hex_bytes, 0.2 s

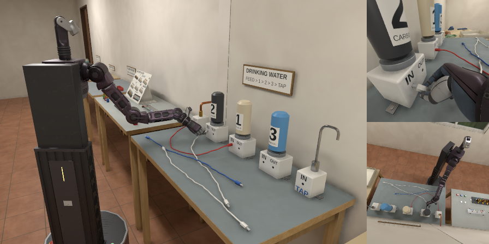R 120 589 1545, 63 71 33, 47 0 -88, 5, tips 13 27 105, 13 50 105, 5 38 52, -8 36 47, -18 35 43. Base. Camera 636, 0 32 95, 100 1 0

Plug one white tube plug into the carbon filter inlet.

8367F07E27DD681815FFF8018167EB80A7EA7F3800800800800800800800800800800800800
